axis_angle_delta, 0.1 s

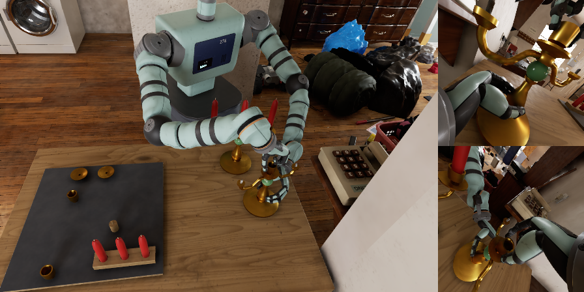R 583 -142 187, -1 0 -100, 47 88 0, 19, tips 5 17 105, 20 59 106, 5 38 58. L 585 -138 51, -14 -95 -26, -99 15 1, 32, tips 13 -15 105, 18 -59 105, 4 -60 105. Base. Camera 884 -623 790, -53 47 -71, 61 79 7

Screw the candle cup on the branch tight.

right gripper: 0.8; thumb: -0.9 0.9 0.0; index: 0.7 -0.8 -0.1; middle: 0.0 0.0 -0.1
left position: 0.0 0.0 0.0; gripper: 1.7; thumb: 0.2 -2.1 -0.5; index: -0.1 1.2 -0.3; middle: 0.0 0.8 -0.3
base: 0.0 0.0 0.0
